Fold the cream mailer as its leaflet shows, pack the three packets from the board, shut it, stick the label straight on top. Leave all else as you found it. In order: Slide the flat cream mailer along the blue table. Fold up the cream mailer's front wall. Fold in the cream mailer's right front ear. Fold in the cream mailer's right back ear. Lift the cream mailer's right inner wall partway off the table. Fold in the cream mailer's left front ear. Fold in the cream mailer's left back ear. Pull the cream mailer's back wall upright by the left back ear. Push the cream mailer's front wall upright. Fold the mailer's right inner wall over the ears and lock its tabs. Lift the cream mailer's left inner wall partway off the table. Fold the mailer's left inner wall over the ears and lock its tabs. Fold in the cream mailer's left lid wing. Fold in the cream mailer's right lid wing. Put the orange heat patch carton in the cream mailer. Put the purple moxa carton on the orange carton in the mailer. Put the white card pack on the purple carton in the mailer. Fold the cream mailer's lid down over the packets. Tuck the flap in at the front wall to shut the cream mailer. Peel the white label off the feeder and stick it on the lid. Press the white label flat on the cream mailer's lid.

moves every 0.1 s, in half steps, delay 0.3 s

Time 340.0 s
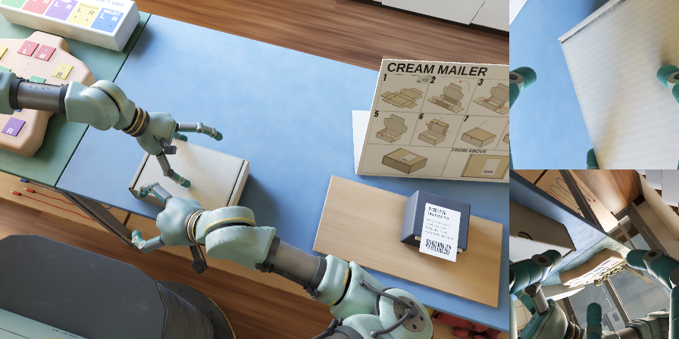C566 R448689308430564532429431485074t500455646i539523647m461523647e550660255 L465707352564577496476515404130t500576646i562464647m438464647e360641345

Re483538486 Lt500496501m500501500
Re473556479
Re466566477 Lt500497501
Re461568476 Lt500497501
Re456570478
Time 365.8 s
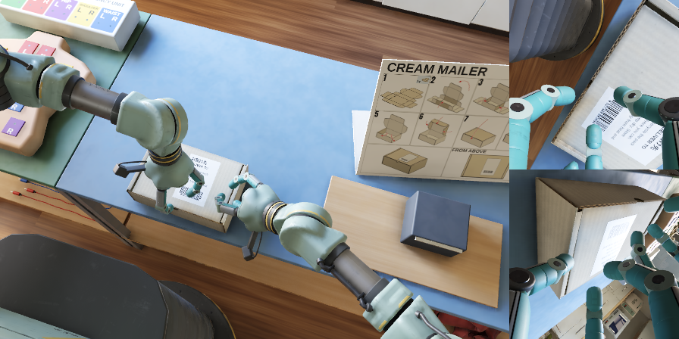C566 R488700322444567549450426545033t500466650i517510646m483510646e561644237 L453700326497599485432509573046t500531647i527484647m473484646e387626346

R565444440472514469500t500506498 L370454546496472474500
R564446443472514471500 L365460543487472472500
R545458457479510479500 L362464540481470470500
R526474475 L366468534479472471500
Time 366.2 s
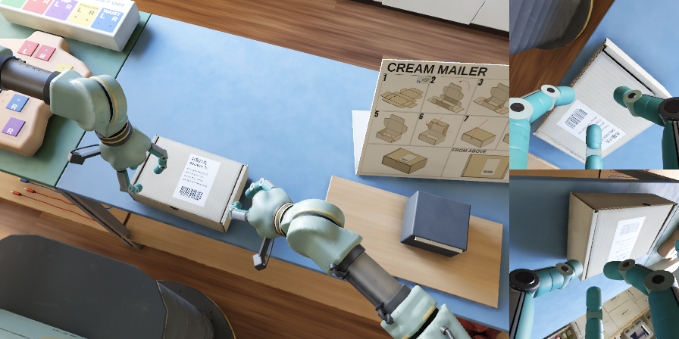C566 R497692314457580542444440556025t500478647i517510646m483510646e563636233 L437693333508599491425512565046t500531647i527484647m473484646e368621348

L401478524485480477500
hold
L478494504496496495500
hold
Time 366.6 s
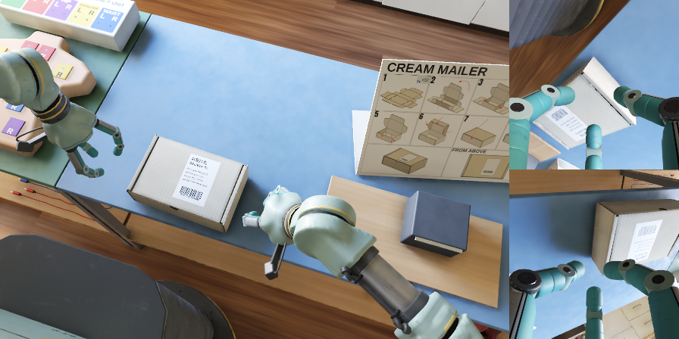C566 R504687307468588536441452565024t500480646i517510646m483510646e564629230 L417687340526595484419530551046t500531647i527484647m473484646e336623341

hold
hold
hold
hold
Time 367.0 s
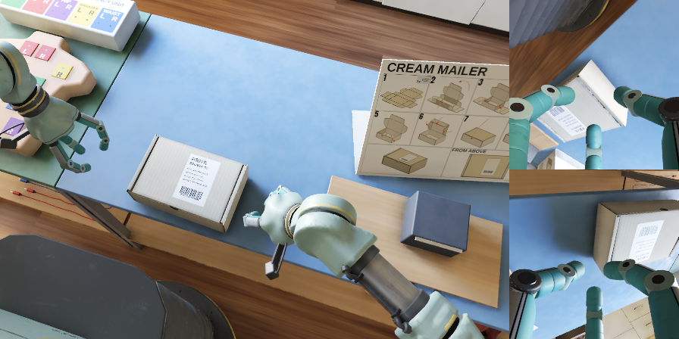C566 R505687307468588535441453566024t500480646i517510646m483510646e564629230 L413686341530594483419534548046t500531647i527484647m473484646e326624337

R497498497
hold
hold
R499496496
hold
